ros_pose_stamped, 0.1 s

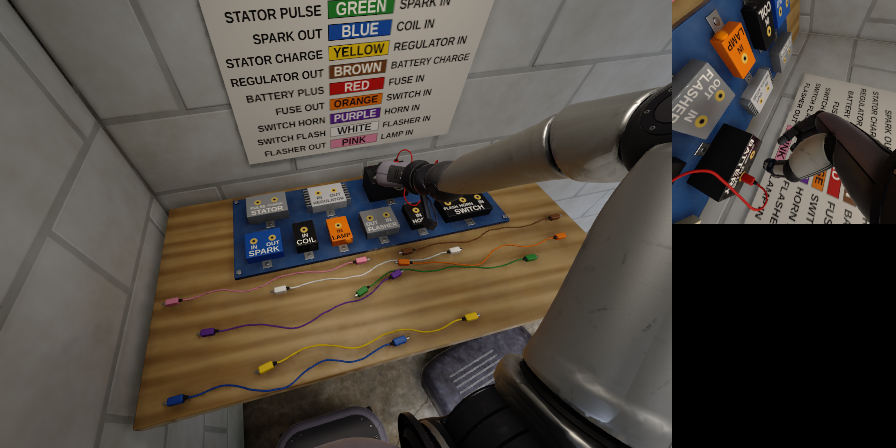R 574 -267 159, 64 -37 -67, 50 86 1, 15, tips 13 20 105, 13 59 105, 5 36 62, -9 34 55. Base. Head -14 52. Camera 126 -22 613, 60 -15 -78, -25 -97 0
pose: {position: {x: 0.5743, y: -0.2670, z: 0.1589}, orientation: {x: 0.239, y: 0.882, z: -0.104, w: 0.392}}
gripper: {position: 0.0145}
thumb: {thumb_x: 0.0127, thumb_y: 0.0204, thumb_z: 0.1046}
index: {index_x: 0.0126, index_y: 0.0586, index_z: 0.1054}
middle: {middle_x: 0.0055, middle_y: 0.0364, middle_z: 0.0623}
ring: {ring_x: -0.0086, ring_y: 0.0338, ring_z: 0.0553}
base: {forward: 0.0000, left: 0.0000, turn_left: 0.000}
head: {pan: -0.248, tilt: 0.899}

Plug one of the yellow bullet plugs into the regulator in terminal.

pose: {position: {x: 0.5741, y: -0.2662, z: 0.1592}, orientation: {x: 0.239, y: 0.882, z: -0.104, w: 0.392}}
gripper: {position: 0.0146}
thumb: {thumb_x: 0.0126, thumb_y: 0.0206, thumb_z: 0.1045}
index: {index_x: 0.0124, index_y: 0.0590, index_z: 0.1054}
middle: {middle_x: 0.0054, middle_y: 0.0365, middle_z: 0.0624}
ring: {ring_x: -0.0086, ring_y: 0.0333, ring_z: 0.0546}
base: {forward: -0.0420, left: 0.0285, turn_left: 0.000}
